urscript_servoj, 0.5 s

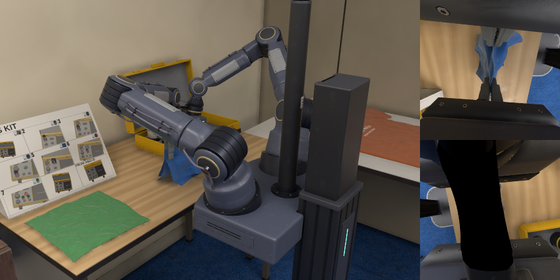R joints 26 47 43 105 -50 48 -41, 463 -117 128, 3 26 -96, 100 -9 1, 2. L joints 3 69 50 88 -70 73 -23, 470 -28 114, 0 0 -100, -100 9 0, 4. Torso joints 528. Base. Camera -553 1018 778, 58 -72 -38, -78 -62 0
servoj([0.4611, 0.8170, 0.7499, 1.8368, -0.8781, 0.8373, -0.7188]) # right
rq_move(250) # right
servoj([0.0439, 1.2032, 0.8800, 1.5401, -1.2240, 1.2805, -0.3932]) # left
rq_move(246) # left
set_torso([0.528])
set_base([0.000, 0.000, 0.0000])

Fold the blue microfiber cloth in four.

servoj([0.4889, 0.6373, 0.8302, 2.0382, -0.7974, 0.8152, -0.6443]) # right
rq_move(253) # right
servoj([0.0680, 1.0752, 0.9582, 1.7619, -1.1683, 1.2929, -0.2486]) # left
rq_move(247) # left
